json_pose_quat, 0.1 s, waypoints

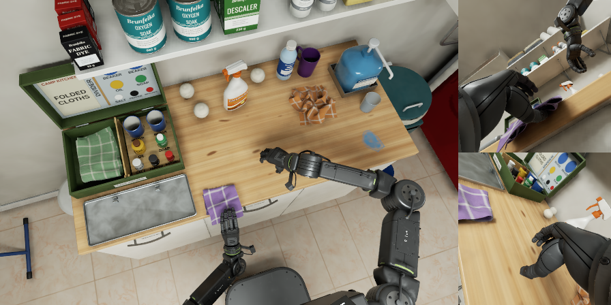R 574 -91 998, 7 5 -100, 82 56 8, 53, tips 12 6 104, 18 72 106, 4 72 105, -10 72 102, -23 72 92. L 468 88 918, 98 -18 -3, -3 0 -100, 40, tips 13 -13 104, 17 -65 105, 3 -66 105, -11 -65 103, -23 -68 92. Base. Camera 265 172 2077, 35 -12 -93, -30 -95 1
{"right": {"position": [0.574, -0.091, 0.998], "rotation": [0.019, 0.466, 0.884, 0.038], "gripper": 0.053, "thumb": [0.012, 0.006, 0.104], "index": [0.018, 0.072, 0.106], "middle": [0.004, 0.072, 0.105], "ring": [-0.010, 0.072, 0.102], "little": [-0.023, 0.072, 0.092]}, "left": {"position": [0.468, 0.088, 0.918], "rotation": [0.443, -0.462, 0.551, -0.535], "gripper": 0.040, "thumb": [0.013, -0.013, 0.104], "index": [0.017, -0.065, 0.105], "middle": [0.003, -0.066, 0.105], "ring": [-0.011, -0.065, 0.103], "little": [-0.023, -0.068, 0.092]}, "base": [0.000, 0.000, 0.000]}

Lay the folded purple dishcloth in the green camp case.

{"right": {"rotation": [0.016, 0.468, 0.883, 0.034], "little": [-0.023, 0.075, 0.091]}, "left": {"position": [0.468, 0.088, 0.921], "rotation": [0.444, -0.462, 0.551, -0.535], "index": [0.017, -0.066, 0.105], "ring": [-0.010, -0.065, 0.103]}, "base": [0.000, 0.000, 0.001]}
